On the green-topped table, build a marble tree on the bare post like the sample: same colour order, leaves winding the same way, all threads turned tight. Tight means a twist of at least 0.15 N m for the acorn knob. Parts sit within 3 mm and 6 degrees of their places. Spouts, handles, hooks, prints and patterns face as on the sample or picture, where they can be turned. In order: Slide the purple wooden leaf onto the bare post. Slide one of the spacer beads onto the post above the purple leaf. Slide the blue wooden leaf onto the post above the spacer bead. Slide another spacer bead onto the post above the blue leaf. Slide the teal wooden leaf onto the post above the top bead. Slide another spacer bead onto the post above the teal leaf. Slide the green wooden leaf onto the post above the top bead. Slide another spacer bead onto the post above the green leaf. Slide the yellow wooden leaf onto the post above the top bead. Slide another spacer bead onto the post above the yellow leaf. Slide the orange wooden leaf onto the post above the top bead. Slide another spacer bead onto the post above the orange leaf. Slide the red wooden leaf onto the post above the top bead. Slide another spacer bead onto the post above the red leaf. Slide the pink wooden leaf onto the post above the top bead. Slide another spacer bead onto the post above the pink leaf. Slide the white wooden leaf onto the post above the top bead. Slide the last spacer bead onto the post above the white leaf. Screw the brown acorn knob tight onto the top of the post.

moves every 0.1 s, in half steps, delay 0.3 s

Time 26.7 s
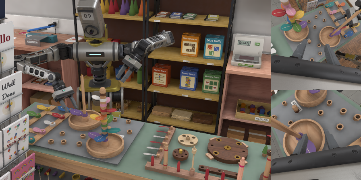C525 R414711627550569447427501432048e325665696 L480663624440575471456500590052e549630703

R534522406499502502500
R539522407
R539526410
R538530418498502499500
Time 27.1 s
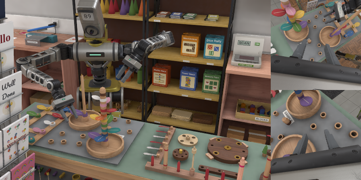C525 R419714606550569447427501432048e336665684 L480663624440575471456500590052e549630703

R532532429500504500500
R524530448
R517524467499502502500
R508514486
